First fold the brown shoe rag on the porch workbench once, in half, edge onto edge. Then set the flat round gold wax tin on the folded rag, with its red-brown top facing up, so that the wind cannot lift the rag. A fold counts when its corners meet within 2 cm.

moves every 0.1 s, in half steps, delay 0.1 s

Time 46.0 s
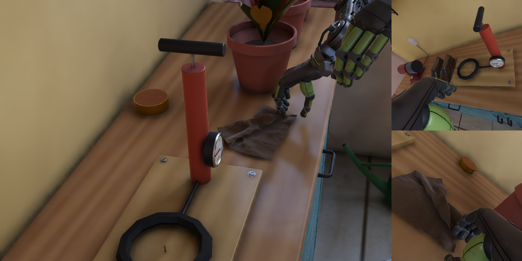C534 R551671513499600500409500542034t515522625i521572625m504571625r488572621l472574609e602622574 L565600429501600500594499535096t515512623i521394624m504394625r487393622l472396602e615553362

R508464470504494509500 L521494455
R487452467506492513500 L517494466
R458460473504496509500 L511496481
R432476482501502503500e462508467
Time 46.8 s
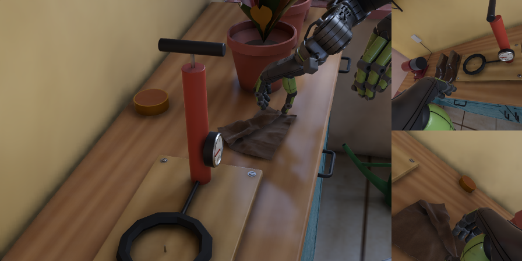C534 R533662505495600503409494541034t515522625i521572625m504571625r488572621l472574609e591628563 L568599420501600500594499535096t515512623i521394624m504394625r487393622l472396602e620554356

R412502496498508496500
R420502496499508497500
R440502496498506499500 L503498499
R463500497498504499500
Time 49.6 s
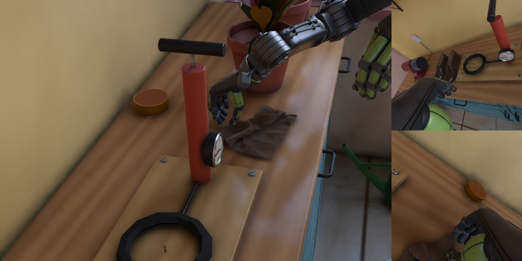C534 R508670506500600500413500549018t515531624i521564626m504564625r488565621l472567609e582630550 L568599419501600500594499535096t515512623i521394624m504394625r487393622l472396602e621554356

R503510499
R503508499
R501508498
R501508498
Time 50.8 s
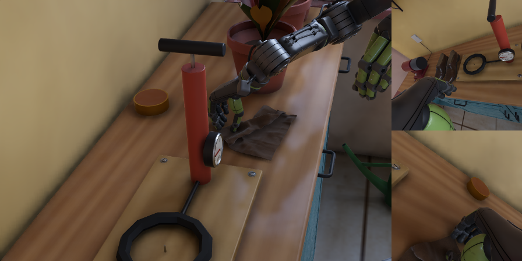C534 R507674506499600500413499549020t515529624i521564625m504565625r488565621l472567609e583631550 L568599419501600500594499535096t515512623i521394624m504394625r487393622l472396602e621554356

hold
hold
R504500500501500498500t500506500i500494500m500496501r500495500l500495500
R506500497
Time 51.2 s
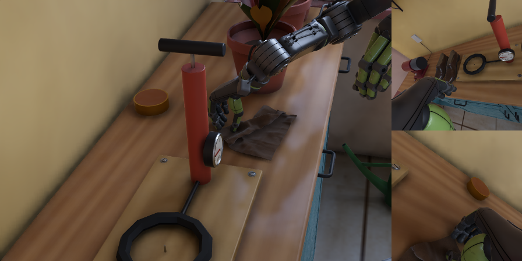C534 R508674506499600500413499549018t515531625i521563626m504564625r488564622l472566609e583631550 L569599419501600500594499535096t515512623i521394624m504394625r487393622l472396602e621554356

R507502495t500506500i500494500m500495500r500495500l500495500
R509504496t500506500i500494500m500494500r500495500l501495500
R508504498t500506500i500494500m500494500r500495500l501495500
R508504498t500506500i500493500m500494500r500495500l500495500
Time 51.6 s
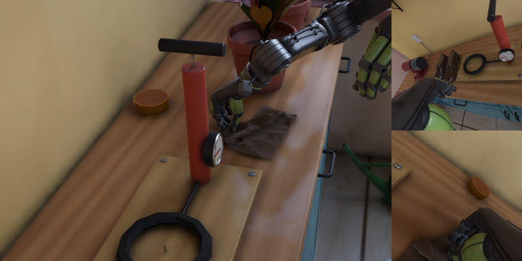C534 R509674505499600500413499549003t515538625i521555626m504557626r488557622l473559609e583631549 L569599419501600500594499535096t515512623i521394624m504394625r487393622l472396602e621554356

R509504496t500507499i500493499m500494499r500495500l500495500
R509506496t500507499i500493498m500494499r500495500l500495500
R511506497m500494499r500495500l500495500
Rt500501499i500496499m500494499r500495500l500495500
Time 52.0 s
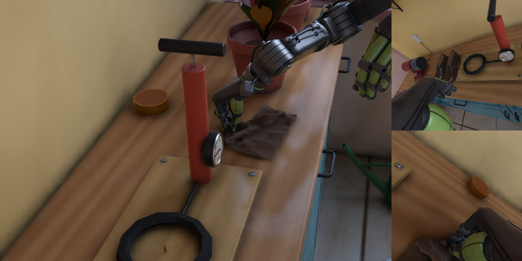C534 R509674504499600500413499549000t514541625i521552626m504552626r488551622l472553609e584632549 L569599419501600500594499535096t515512623i521394624m504394625r487393622l472396602e621554356

Rt501508497i499494498m500498498r500496500
Rt502515494i499490496m500497497
Rt503522491i498487495m501495497
hold
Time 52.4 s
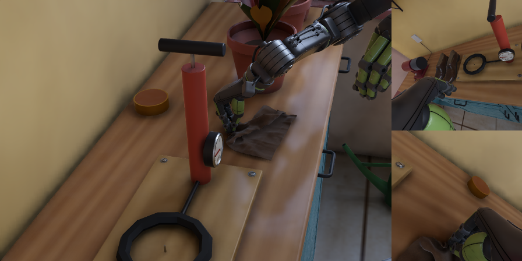C534 R510674504499600500413499549000t512546623i520550626m504551625r488547622l472549609e584632550 L569599419501600500594499535096t515512623i521394624m504394625r487393622l472396602e621554356

hold
Ri500487495
hold
R503496495
R504484489
R503474483m500494497
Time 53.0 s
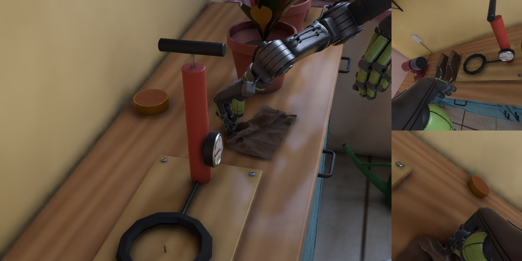C534 R510674504500600500413500549000t513546623i522549625m505551626r488547622l472549609e584632549 L569599419501600500594499535096t515512623i521394624m504394625r487393622l472396602e621554356

R505470482
R508468477
R513470473
R520472470
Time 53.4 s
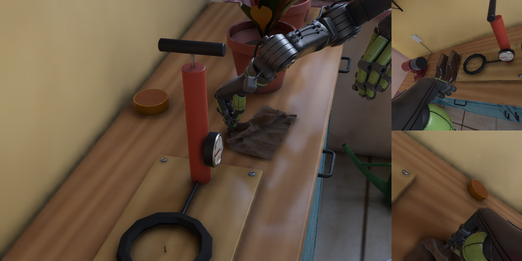C534 R511669500500600500413500549000t513546623i522549625m504551626r488547622l472549609e582631547 L568599419501600500594499535096t515512623i521394624m504394625r487393622l472396602e621554356

R523472467498502499500t502499500i499500499m500499499r500504500l500504500
R529480466
R534488464501500498500t502501500m500498499
R535500467t503507498i499498499
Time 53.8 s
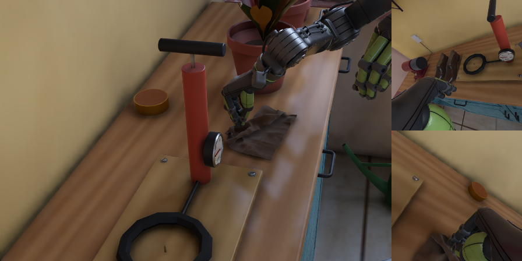C534 R516664492500600499413500550000t513543624i521549625m504551625r488550622l472553609e580633541 L568599419501600500594499535096t515512623i521394624m504394625r487393622l472396602e621554356

R534508469t503503500i500499500
R533518475t502501499i500501500m500499499
R527522481
R520522486e506506497
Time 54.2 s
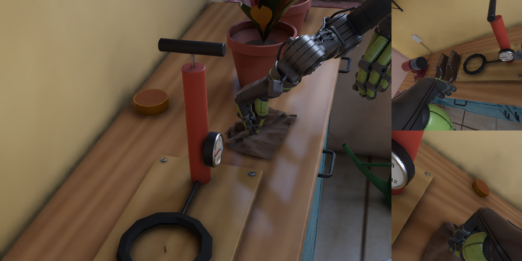C534 R523666486501600500413501550000t513543624i521550626m504551626r488551622l472553609e582636539 L569599419501600500594499535096t515512623i521394624m504394625r487393622l472396602e621554356

R518520489t502502499i501501500m500499500
R512512495t502503499i501501500
R506504497
Rt501502499
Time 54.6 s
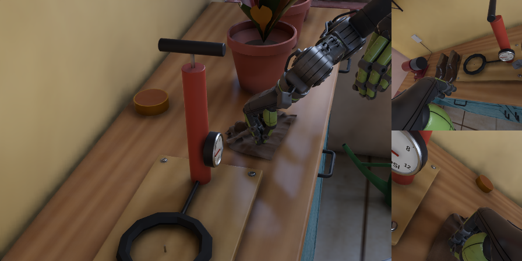C534 R526670484501600500413501550000t513543623i522549625m504551626r488551622l472553609e583637538 L569599419501600500594499535096t515512623i521394624m504394625r487393622l472396602e621554356

Ri500502500
hold
Rt501503499
R502498501m500499499
Ri501502500
R502498501
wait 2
R492488509500498500500t501502499i501504501r500501500
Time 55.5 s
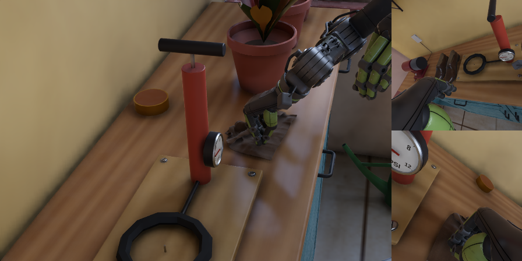C534 R526670484501600500413501550000t513542623i522549625m504550625r488551622l472553609e583637538 L569599419501600500594499535096t515512623i521394624m504394625r487393622l472396602e621554356

R484478521t500496500i502510502m500504500r500505500l500505500
R475474532498496499500t500487501i501515502m500511501r500511500l500508500
R468476539498494499500t500483501i501516501m499516502r500514500l500510500
R464484544498494499500i500514500m501511500l500507500
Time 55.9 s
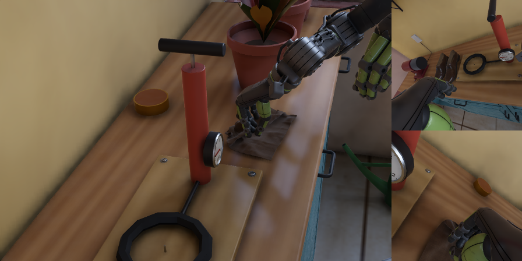C534 R520666490501600499412502547014t513532624i523561627m503561626r488561622l472561609e582634543 L569599419501600500594499535096t515512623i521394624m504394625r487393622l472396602e621554356

R463494545498494499500t501494500i499507499m501505499l500508500
R465502542498496499500t501499500
R470508536498496499500i499499499
R483514522t501501500
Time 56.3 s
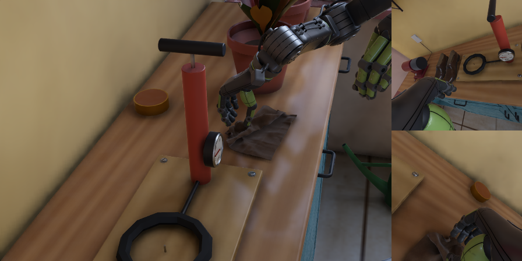C534 R513666499503600498410503544025t514526624i522567626m504565625r488566622l472568609e582631548 L568599419501600500594499535096t515512623i521394624m504394625r487393622l472396602e621554356

R495520509
R501512503
R503502499t501501500i499499499
hold
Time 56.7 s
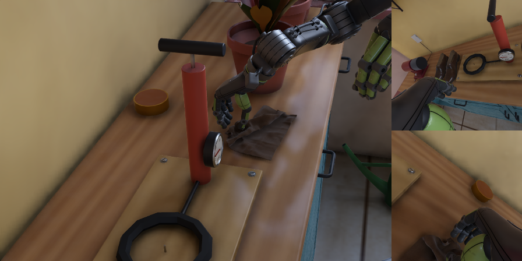C534 R511669501503600498410504543024t514527624i522567626m504566625r488566622l472569609e583631549 L568599419501600500594499535096t515512623i521394624m504394625r487393622l472396602e621554356

Ri499499500
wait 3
R502496497
hold
hold
